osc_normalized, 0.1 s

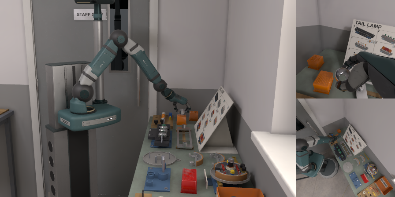R 225 576 90, -30 41 -86, 80 60 0, 42, tips 15 17 124, 23 74 125, 7 74 125. Base. Camera 1625 -811 627, -76 61 -23, 62 78 1

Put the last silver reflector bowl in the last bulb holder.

[0.027, -0.148, 0.001, 0.000, 0.000, -0.044, 0.43, 0.000, 0.000, 0.000, 0.000, 0.000, 0.000, 0.000, 0.000, 0.000, 0.000, 0.000, 0.000]
